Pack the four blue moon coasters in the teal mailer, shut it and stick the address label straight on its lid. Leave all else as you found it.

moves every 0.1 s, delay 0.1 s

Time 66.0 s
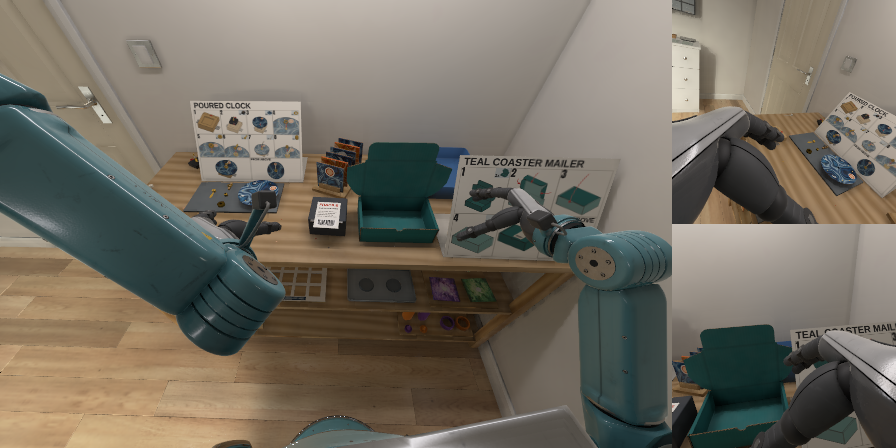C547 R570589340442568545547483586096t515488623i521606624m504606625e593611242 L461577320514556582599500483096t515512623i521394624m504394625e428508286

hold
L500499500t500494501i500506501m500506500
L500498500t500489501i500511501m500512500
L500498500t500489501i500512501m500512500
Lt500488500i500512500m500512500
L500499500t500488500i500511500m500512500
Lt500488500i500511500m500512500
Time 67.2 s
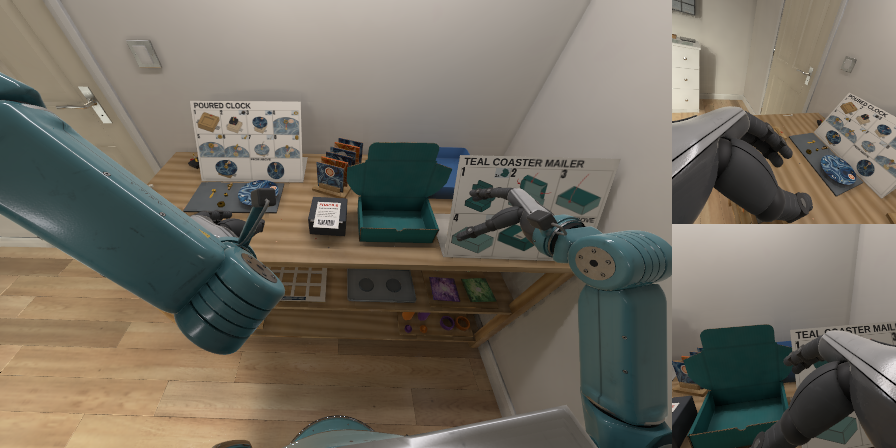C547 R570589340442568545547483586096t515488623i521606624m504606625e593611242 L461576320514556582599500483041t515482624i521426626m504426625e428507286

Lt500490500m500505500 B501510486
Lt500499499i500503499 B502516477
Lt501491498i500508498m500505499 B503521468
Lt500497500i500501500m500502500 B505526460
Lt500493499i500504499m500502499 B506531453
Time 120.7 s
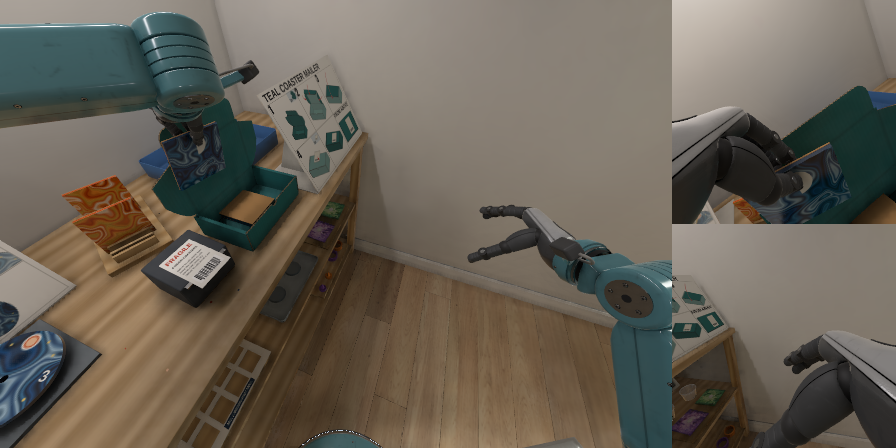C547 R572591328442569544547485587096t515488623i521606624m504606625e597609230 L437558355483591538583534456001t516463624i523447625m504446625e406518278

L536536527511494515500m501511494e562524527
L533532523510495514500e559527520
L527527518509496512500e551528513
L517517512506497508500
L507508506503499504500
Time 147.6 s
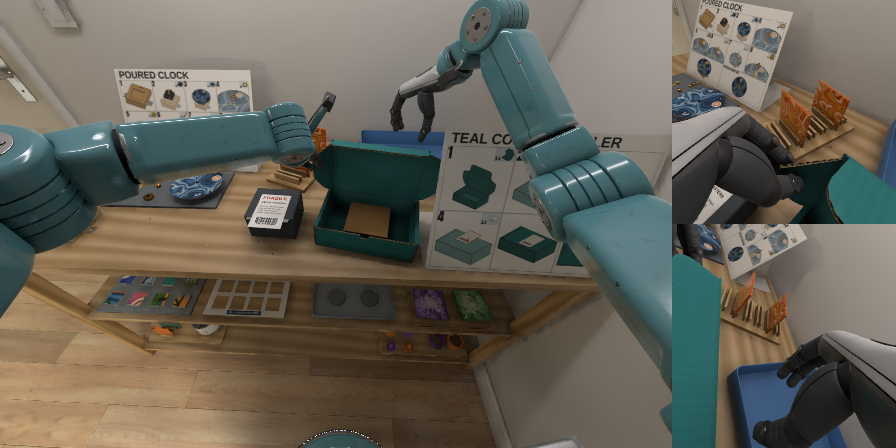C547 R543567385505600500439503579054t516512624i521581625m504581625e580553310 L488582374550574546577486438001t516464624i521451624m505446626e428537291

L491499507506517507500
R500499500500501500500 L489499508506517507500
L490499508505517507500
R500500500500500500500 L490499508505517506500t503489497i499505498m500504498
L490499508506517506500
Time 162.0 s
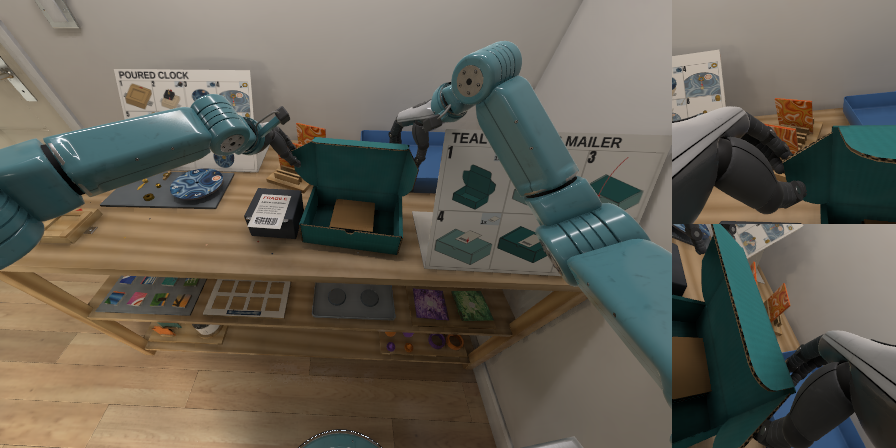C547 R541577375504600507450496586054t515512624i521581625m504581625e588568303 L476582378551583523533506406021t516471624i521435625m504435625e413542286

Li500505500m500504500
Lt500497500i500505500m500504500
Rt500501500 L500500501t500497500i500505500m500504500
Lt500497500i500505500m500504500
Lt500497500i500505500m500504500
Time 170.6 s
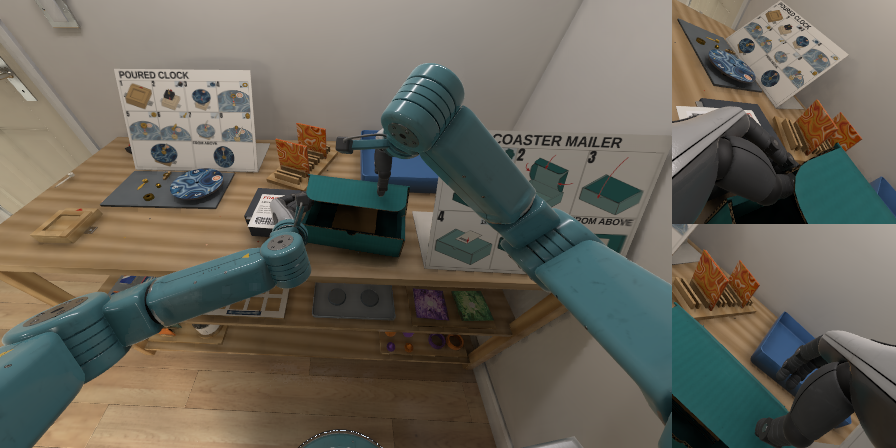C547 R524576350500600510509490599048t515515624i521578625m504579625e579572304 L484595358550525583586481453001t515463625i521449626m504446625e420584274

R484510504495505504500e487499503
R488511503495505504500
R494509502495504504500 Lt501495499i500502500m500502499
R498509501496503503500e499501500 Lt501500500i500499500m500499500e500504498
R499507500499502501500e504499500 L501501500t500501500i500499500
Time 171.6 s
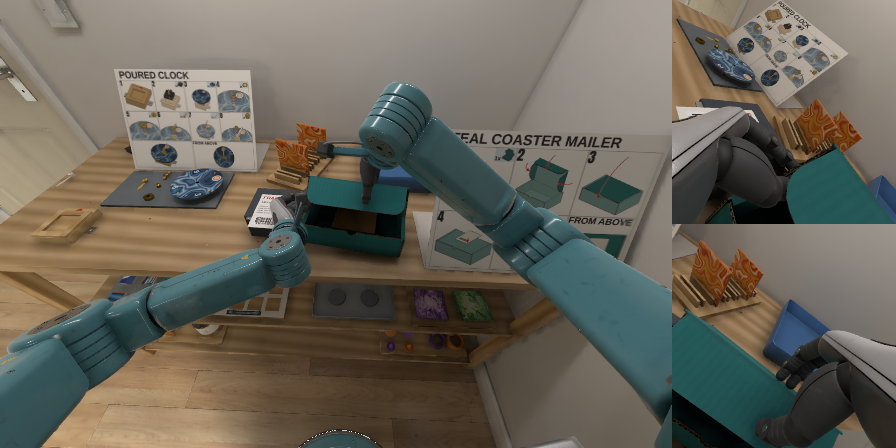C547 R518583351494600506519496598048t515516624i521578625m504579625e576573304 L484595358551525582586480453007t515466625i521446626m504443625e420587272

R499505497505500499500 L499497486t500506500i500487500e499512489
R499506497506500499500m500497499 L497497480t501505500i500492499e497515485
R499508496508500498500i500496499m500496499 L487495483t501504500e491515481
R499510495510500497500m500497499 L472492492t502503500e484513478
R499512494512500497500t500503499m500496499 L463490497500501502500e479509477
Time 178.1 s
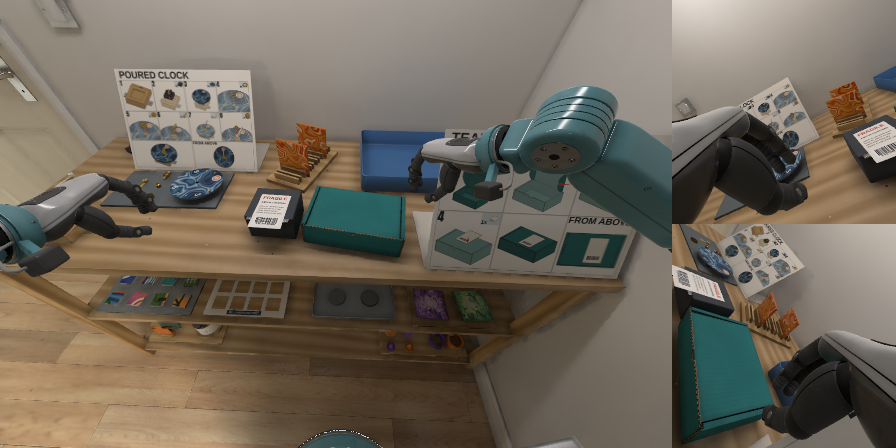C547 R543576342492598518447481582021t516530623i521564625m504567625e620561283 L422574319521588543515541410024t516473624i522434625m504434625e369546219

Rt499495501i500504501m500500501
hold
hold
hold
L500501500500501501500
L500502501500502504500
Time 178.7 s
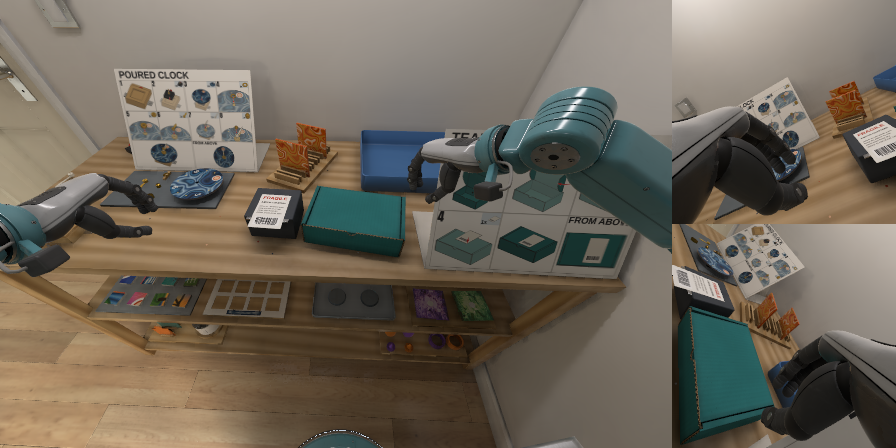C547 R543576342492598518447481582024t515527624i521566625m504567625e620561283 L422574319521588543515541410024t516473624i522434625m504434625e369546219

L500504502499503507500
L501505503499505509500
L501506503499506512500
L501507504499507515500
L502509505499509517500
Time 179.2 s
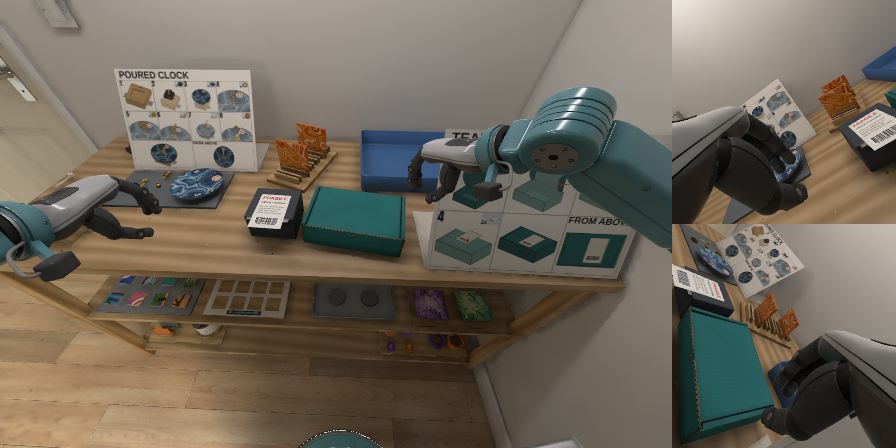C547 R543576342492598518447481582024t515527624i521566625m504567625e620561283 L422576320511591541503541409024t516473624i522434625m504434625e369547222

L502510505499511519500
L502510505498512521500
L503510506498513523500
L503510507497515525500e506512520
L503511507497517527500e507514520
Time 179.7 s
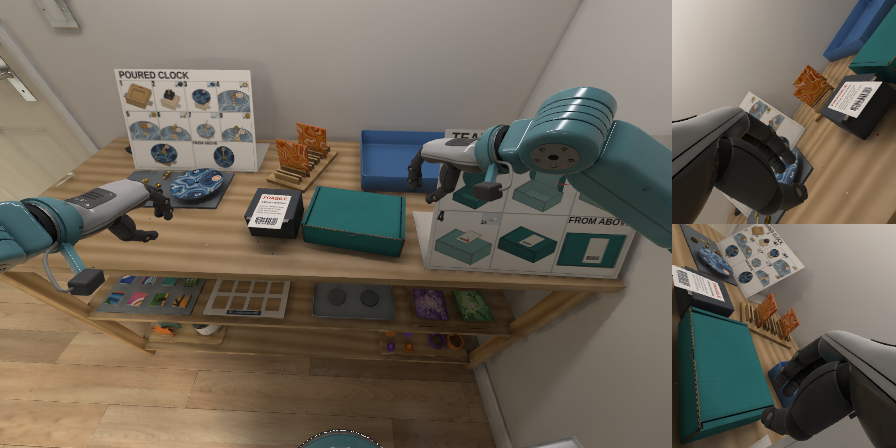C547 R543576342493598518447481582024t515527624i521566625m504567625e620561283 L422582323483591538468531411024t515473624i522434625m504434625e371552232

L505511506497519528500e508513521
L506509507497520529500e509512522
L507508508496522530500e510512523
L508508507496524530500e511511522
L510508507495525530500e512511523
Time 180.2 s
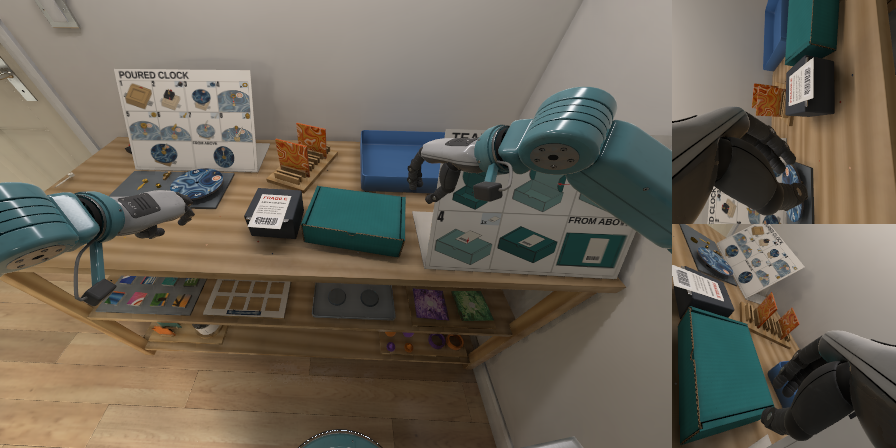C547 R543576342493598518447481582024t515527624i521566625m504567625e620561283 L424586326456579543433502426024t515473624i522434625m504434625e375557241

L512506508495526530500e514512523
L513505508495527530500e515512523
L515504507495529529500e516511521
L517504507495530528500e516510521
L518503507495530527500e517510520
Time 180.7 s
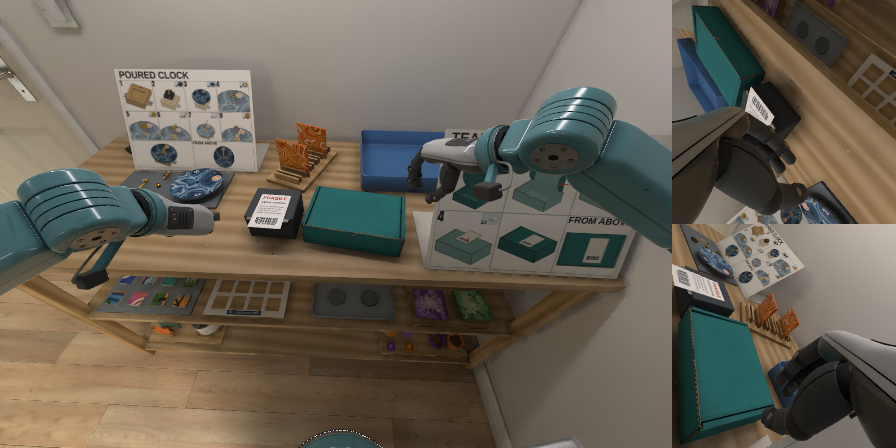C547 R543577342493598518447481582024t515527624i521566625m504567625e620561283 L431588332445554564418450472024t515473624i522434625m504434625e384564255

L520503506495530526500e518510519
L521502506495529524500e518508518
L521502505495529522500e518508517
L521502504496528521500e517508515
L521502503496527519500e517507513
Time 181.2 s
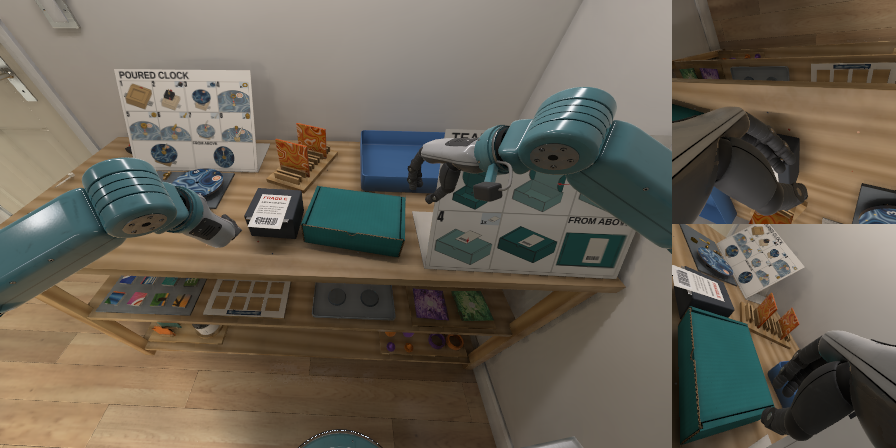C547 R543576342493598518447481582024t515527624i521566625m504567625e620561283 L442589336465541584445418516024t515473624i522434625m504434625e393569265

L521501501496526518500e516505512
L520501501496524516500e515505511
L519502501497522514500e514505510
R500500500 L517501500497520511500e512504508
L514501499497517510500e510503507
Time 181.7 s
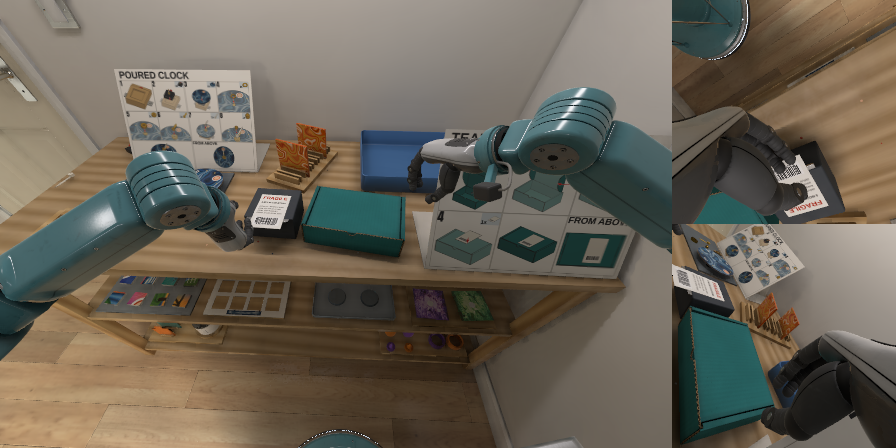C547 R543577342493598518447481582024t515527624i521566625m504567625e620561283 L452590337490540591480409538024t515473624i522434625m504434625e399571270

L512501499498514508500e509502506
L510501499499511506500e507502504
L507500499499508504500e505501503
L504500500499505503500e503501502
hold
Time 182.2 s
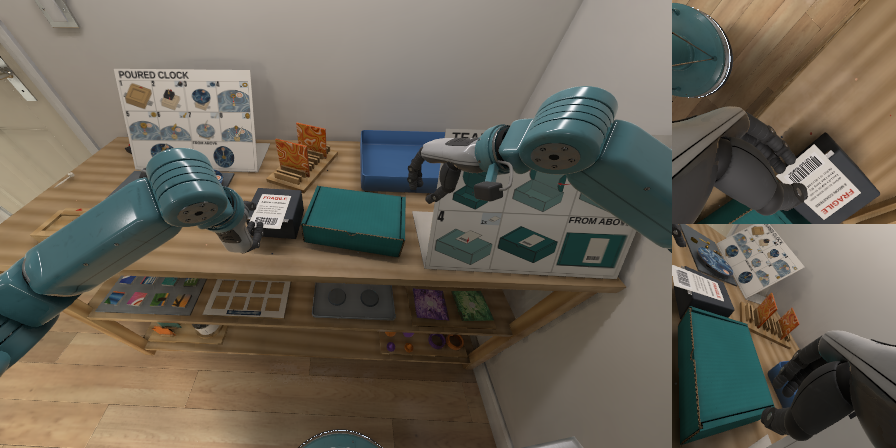C547 R543576342492598518447481582024t515527624i521566625m504567625e620561283 L459590336507544590503410543024t515473624i522434625m504434625e403572273

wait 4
L500500499
hold
L500500499
hold
hold
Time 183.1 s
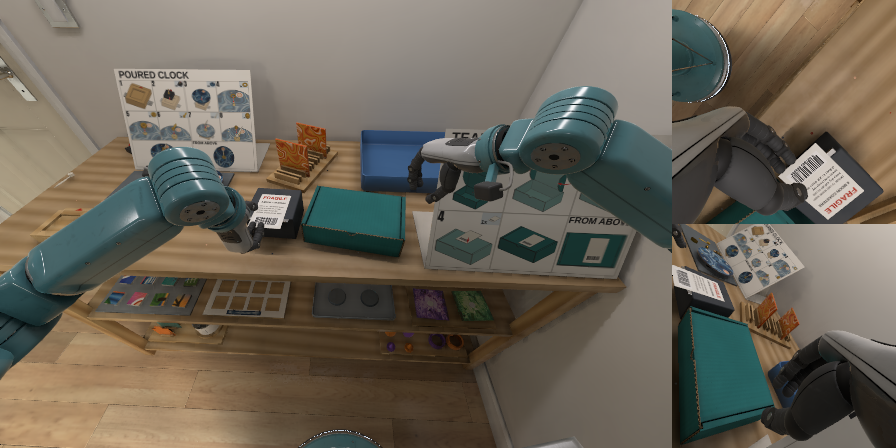C547 R543576342492598518447481582024t515527624i521566625m504567625e620561283 L459590336508544590504410544024t515473624i522434625m504434625e404572273

L501508502t500499500m500501500
L502517504t500498500i500501500m500502500
L502522505500499500500t500496499i499502499
L502523505t500499500i500501500m500501500
L502521505
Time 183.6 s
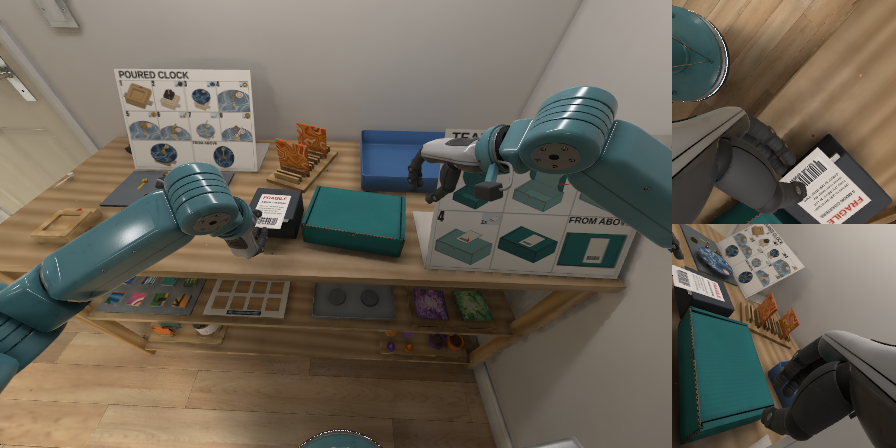C547 R543576342492598518447481582024t515527624i521566625m504567625e620561283 L460597338507544590504410544020t516470624i521436625m504436625e404574272

L501517504t499500501i500501501
L501511506t500497500i500501500m500502500
L501506509t500499500m500501500
L501503510i500501500
L501501510
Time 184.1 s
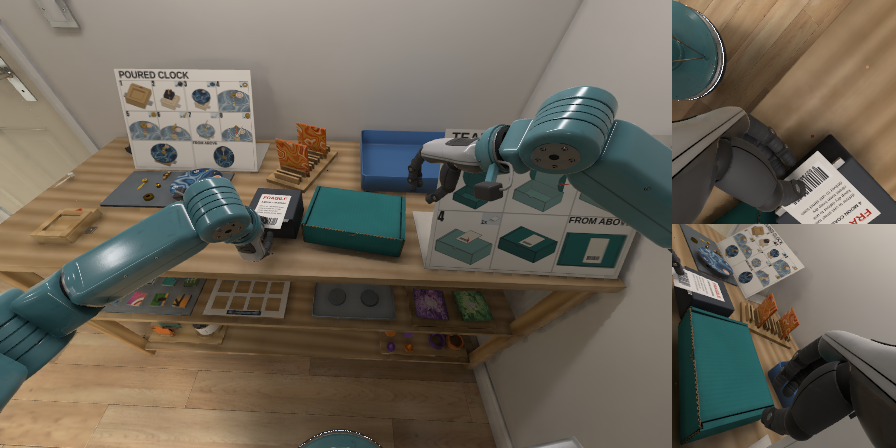C547 R543576342492598518447481582024t515527624i521566625m504567625e620561283 L461604341507544590504410544018t515469624i521436625m504437625e406577271

hold
hold
L500500500
Lt500495500i500506500m500505500
hold
L500501501t500495500i500506500m500505500
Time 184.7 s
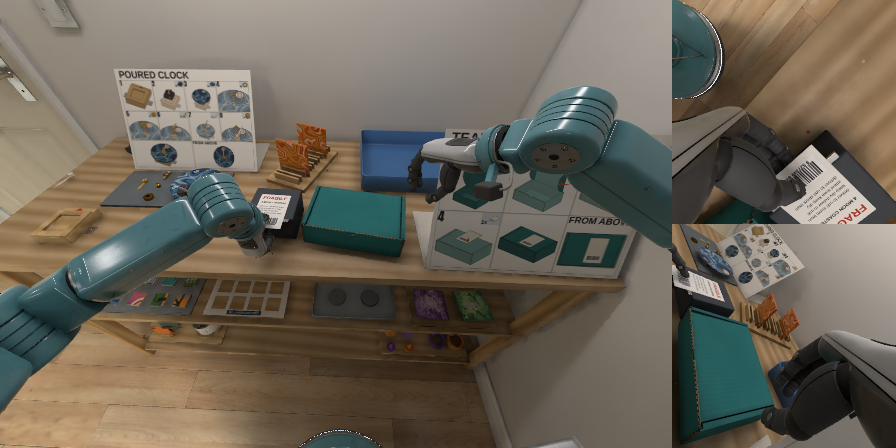C547 R543576342492598518447481582024t515527624i521566625m504567625e620561283 L461604343507544590504410544014t515468625i521440626m504439626e407577272

Lt500495500i500506500m500505500
L500500500t500495500i500506500m500505500
Lt499500500i500506500m500505500
Lt500498499i500503499m500501499
Lt500495498i499504498m500501499
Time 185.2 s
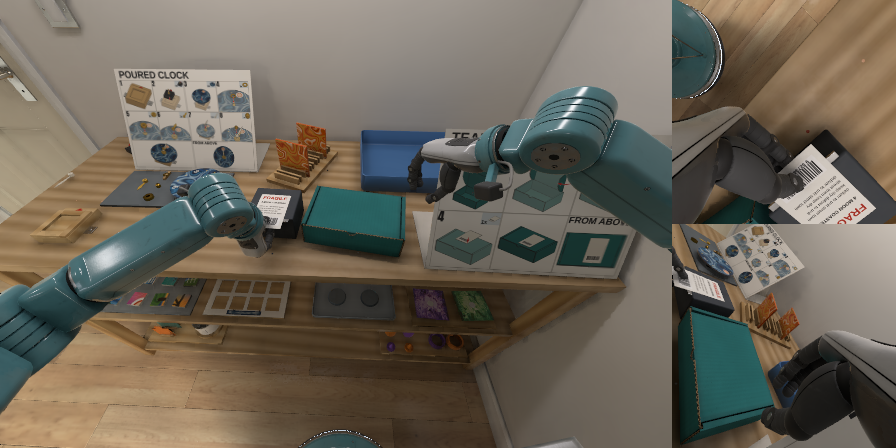C547 R543576342492598518447481582024t515527624i521566625m504567625e620561283 L461604344507544590504410544002t515464625i521448626m504446626e407577272

Lt500493498
Li500502499
hold
Li500503499
hold
hold
L500500500
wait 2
L500497498
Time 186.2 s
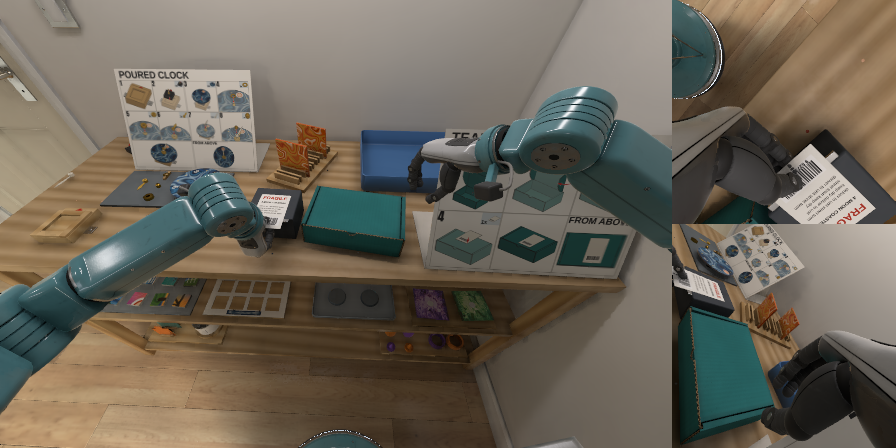C547 R543576342492598518447481582024t515527624i521566625m504567625e620561283 L461604344507544590504410544000t515462624i521448625m504447625e407577272

L499494495
L499489491
L499485487501500500500
L498480486503500499500m500501500
L498477484505500499500
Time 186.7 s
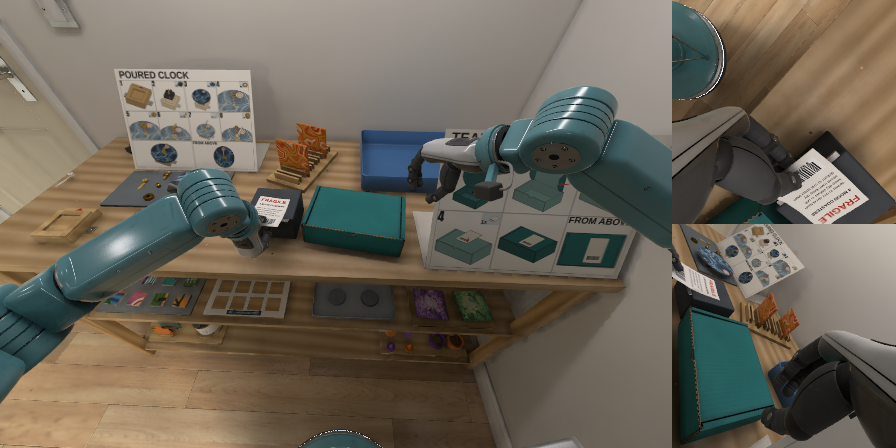C547 R543576342492598518447481582024t515527624i521566625m504567625e620561283 L461598339507542590503409542000t515461624i521449625m504446625e404575272

L498471480506500499500
L500467479507500500500t501496499
L510473486507501500500
L523483496505501500500
L536494507502502501500
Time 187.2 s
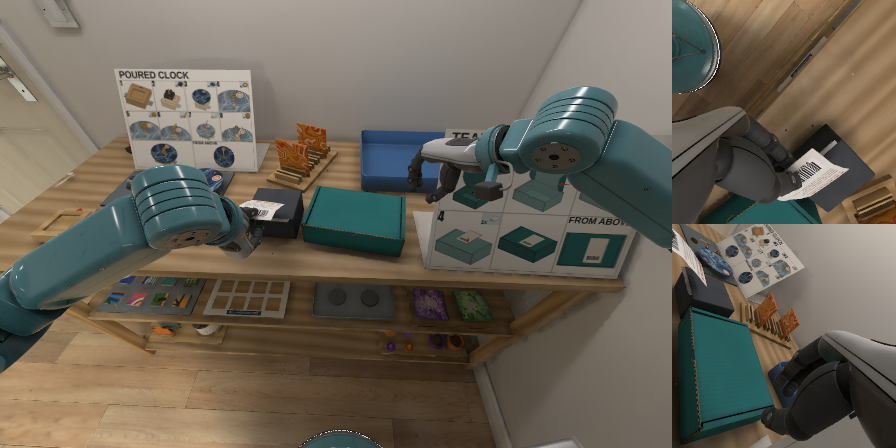C547 R543576342492598518447481582024t515527624i521566625m504567625e620561283 L463585331508532594503405532000t515461624i521449625m504447625e402572272

L543501515500503502500i500503499m500502499e540500522
L547505517500503503500
L548506517500503503500
L548506517500503502500e539486519
L548505517500504502500e538483516
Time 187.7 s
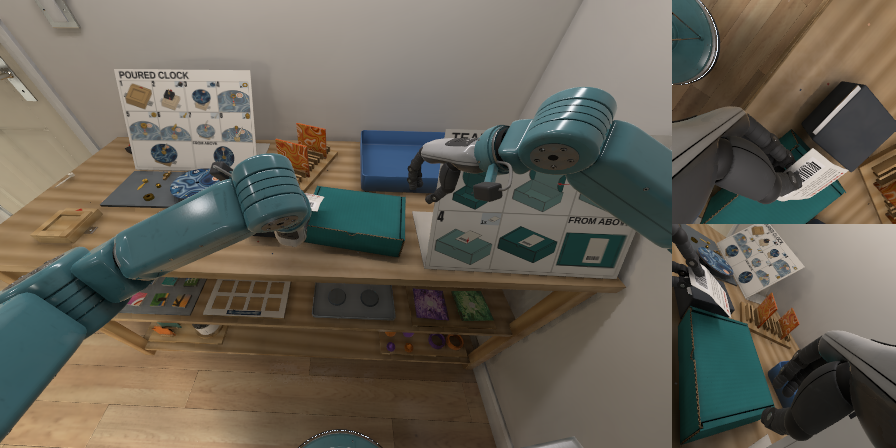C547 R543577342493598518447481582024t515527624i521566625m504567625e620561283 L489586340511532594509406531000t515461624i521449625m504447625e426569285

L547505517500504502500
L546506516499504502500
L540507513499505503500e534485508
L530506511500505503500e524479507
L516504506e512485504
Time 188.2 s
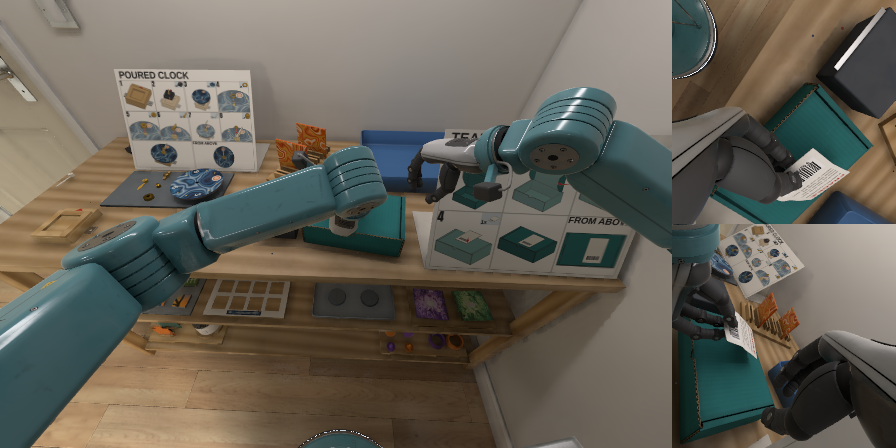C547 R543576342493598518447481582024t515527624i521566625m504567625e620561283 L509589348516534593516406531000t515461624i521449625m504447625e442563289

hold
L500501500499501500500
hold
hold
Rt504502501i501504501m500501500
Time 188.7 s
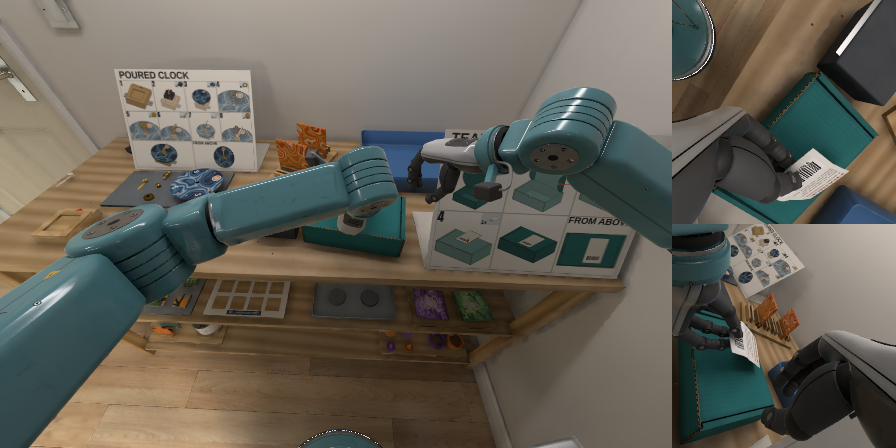C547 R543577342492598518447481582024t515527624i521566625m504567625e620561283 L512590349518534592517407532000t515461624i521449625m504447625e445560290

Rt527514498i502523501m500512503
Rt546533486i504553491m500545502
Rt546550469i504560480m500563493
Rt522558457i503546477m500569475
Rt496549461i502524483
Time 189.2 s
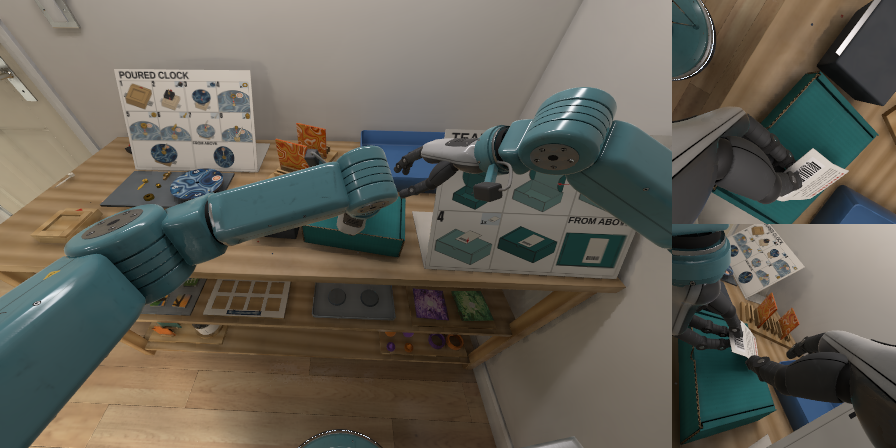C547 R543577342492598518447481582040t571575597i525629610m504631621e620561283 L512590349518534592517407532000t515461624i521449625m504447625e445560290

Rt491527477i501510491
Rt493508495i501502498m501504496
Rt498495507i501493506m500475516
Rt492488515i502487511m501419516
Rt482484517i502476516m501394477
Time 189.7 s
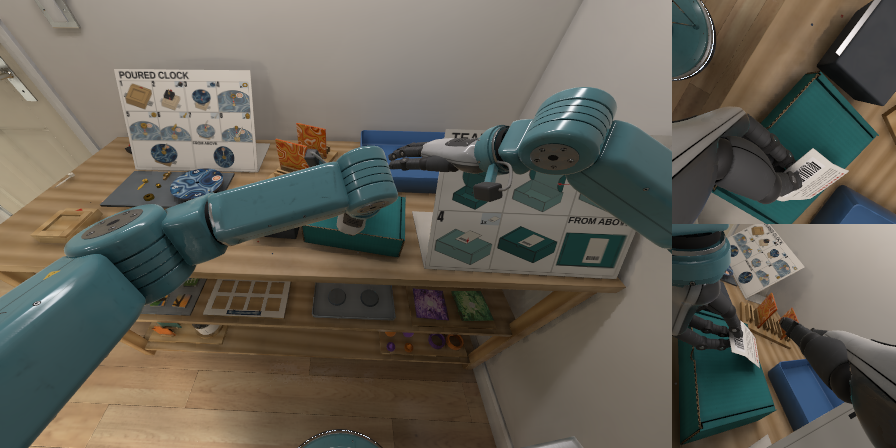C547 R543577342492598518447481582023t561598580i527634606m504636617e620561283 L512590349518534592517407532000t515461624i521449625m504447625e445560290

Rt472484513i502480512m501421441
Rt477490505
Rt485494500i500495503
Rt490494499i500498501m500501493
Rt497492496i500498501
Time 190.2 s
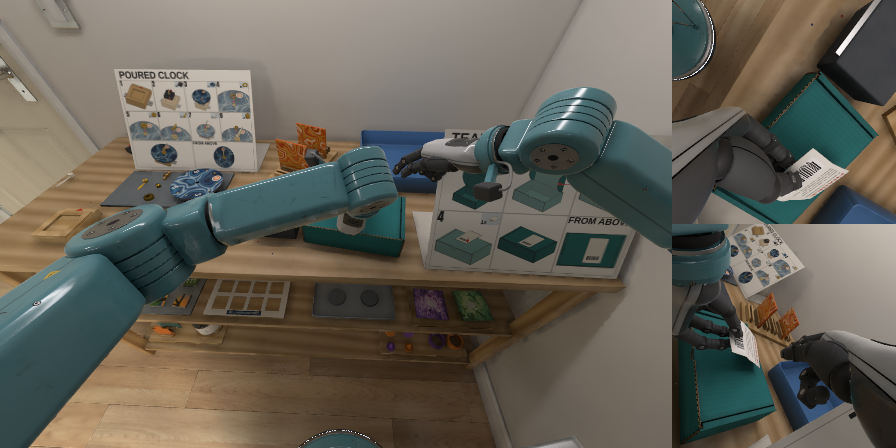C547 R543577342492598518447481582000t533591597i529612620m505540566e620561283 L512590349518534592517407532000t515461624i521449625m504447625e445560290

R498505504 L500500500500498496500
R494513512t499496500 L501500500498496490500e492498501
R489522522500499500500t499497500 L502501500497496489500
R486529530 L501500500499498493500
R486531530
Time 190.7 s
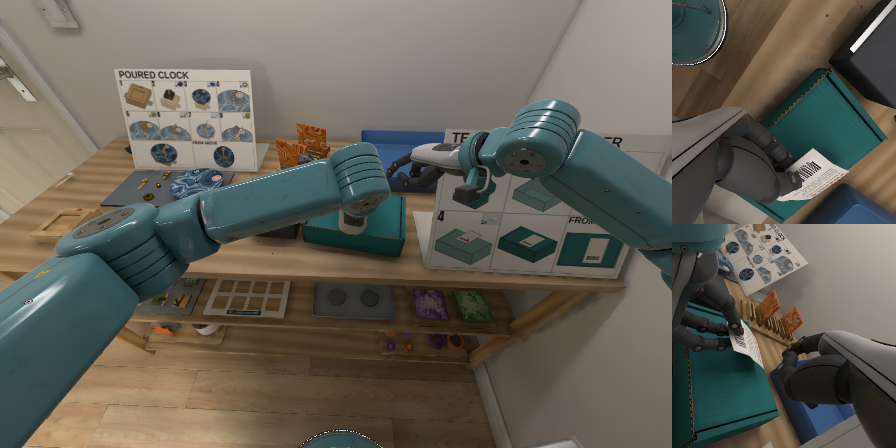C547 R540583349492598517446481582000t532579594i529610621m505541564e617564285 L512590349517535592505406534000t515461624i521449625m504447625e443559290

R487527525 L500500501500500500500
R491518517501499500500
R496508508 L500500500
hold
hold
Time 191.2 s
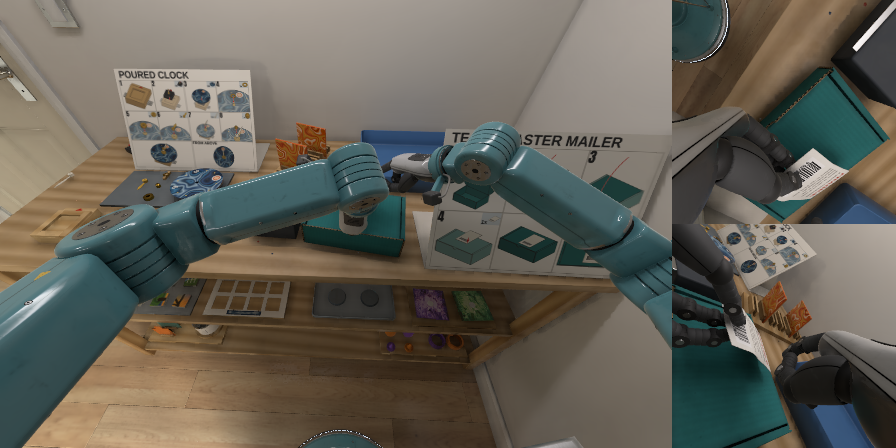C547 R535593358492598518445481581000t532578594i529610621m505541564e609570289 L512590349518534592504406534000t515461624i521449625m504447625e443560290

hold
R495510500500501500500 L500507502e499494501
R490518500 L500514503499500500500e499491502
R491515500 L500516502496500501500e502489503
L500515501491500502500e506489503
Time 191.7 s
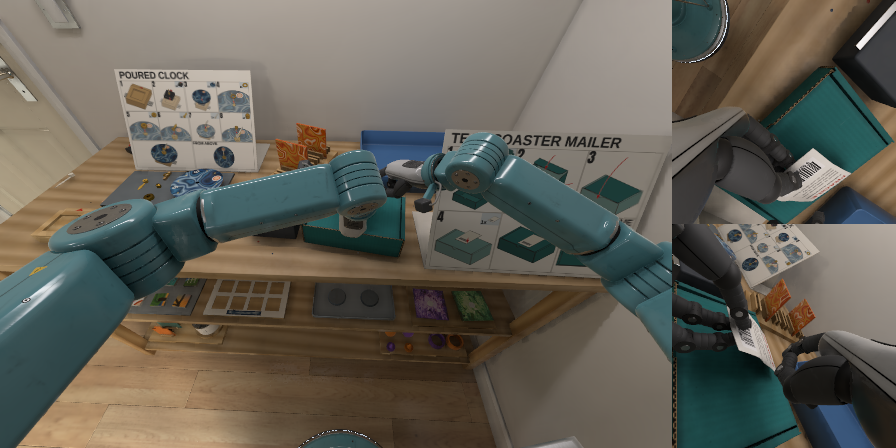C547 R532597358492598518446481582000t532578594i529610621m505541564e608572289 L512594350517535592504406535000t515461624i521449625m504447625e442558291

L500511499487500503500e510490502
R499501500 L500509498485500504500e513489501
R495509500 L500507499483500504500e516487501
R490518499 L500506501483500503500e519489500
R488520499 L500504501484500503500
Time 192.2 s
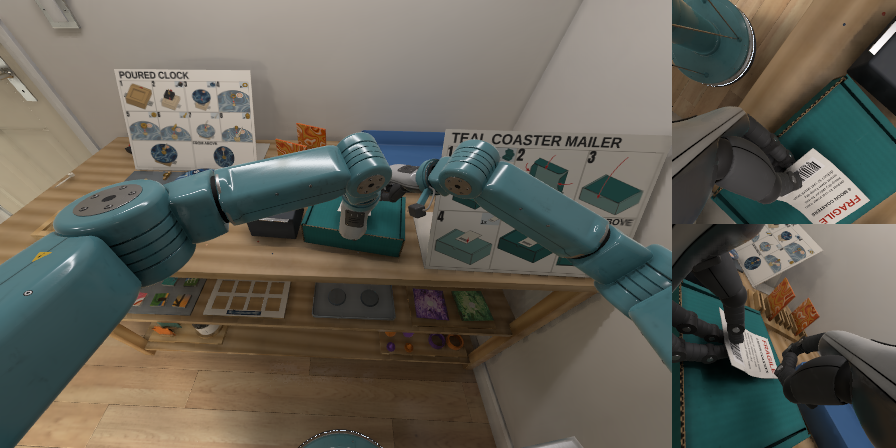C547 R530601358492598518446481582000t532578594i529610621m505541564e606575289 L512600349514561578509420560000t515461624i521449625m504447625e450551292

R489518499 L500502500488500502500
R494516499 L500501500493500501500
R498513499
R500510500
R500510500 Lt501497499i500502499
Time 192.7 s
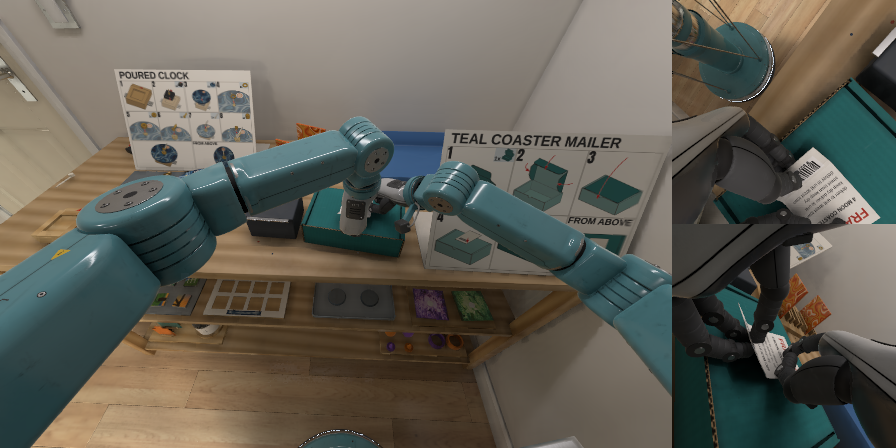C547 R527608358492598519446480582000t532578594i529612620m505541564e604579289 L512601349513570571511428569000t515461624i521449625m504448625e455550292

Ri500497501 L500500501t500499500i500501500
Lt500501500i500499500m500499500
L500499502i500499500m500498500
R501507500i500496502 L500498501i500500499m500499500
L500498499i500499500
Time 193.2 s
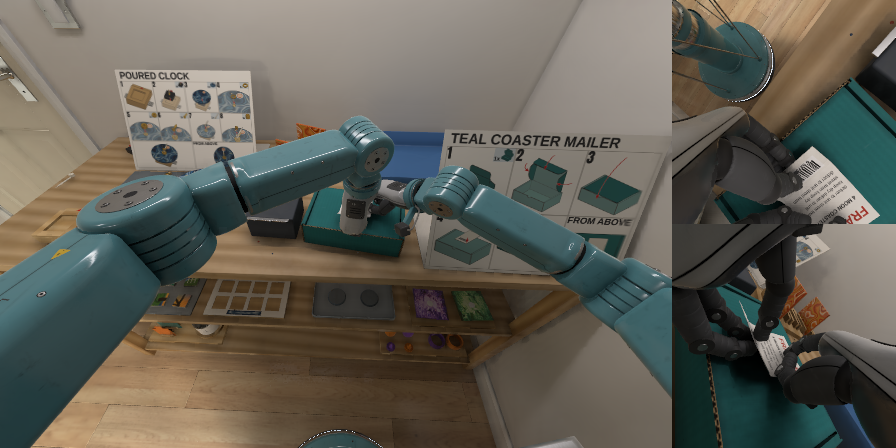C547 R527609358490597520446478581000t532578594i529612620m505541564e604579288 L512601349513569571511428569000t515462624i521448625m504446625e455550292

Ri500495502 L499499496499500501500t500504500i500496500m500496500e497495501
Ri499494502 L498499494498500501500t500506500i500490500m500494500e496493502
Ri499494503 L498499491t500505500i500489499m500494500e494494502
R501507500497501497500 L498498490498500500500t500502500i499490500m500496501
Ri497494503 L498498488i499493500
